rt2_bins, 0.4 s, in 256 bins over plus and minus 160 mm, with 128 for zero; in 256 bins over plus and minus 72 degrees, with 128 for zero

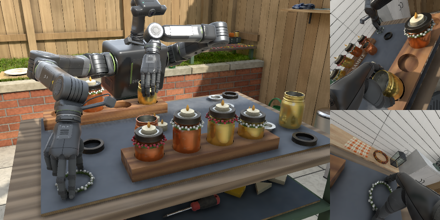R 662 -548 882, 2 -1 -100, 83 -56 2, 96, tips 16 -12 123, 24 106 124, 6 106 125, -10 40 66, -22 39 59. L 354 -130 961, -10 7 -99, -75 66 12, 70, tips 15 -6 125, 21 -92 126, 4 -91 125, -12 -85 122, -27 -87 110. Base. Camera 1267 -720 1290, -75 56 -36, 60 80 0

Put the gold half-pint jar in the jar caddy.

0 128 128 128 128 128 128 0 128 128 128 128 128 128 128 128 128 128 128 128 128 128 128 128 128 123 126 125 128 108 128 128 128 128 128 128 128 128 128 128 128 128 128 128 128 128 128 128
